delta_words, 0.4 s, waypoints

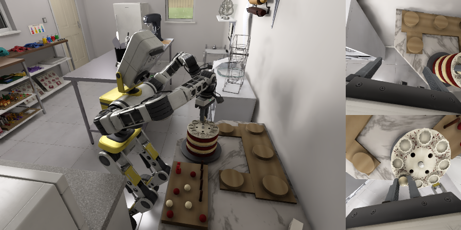R 154 513 795, 0 100 0, -63 0 -78, 23. L 194 478 1000, 47 87 -16, -32 0 -95, 110. Base. Camera 676, 0 53 85, 100 0 0

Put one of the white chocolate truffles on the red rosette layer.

R down 6 near 1 tipaway 0 close 1 L right 0 B500500500
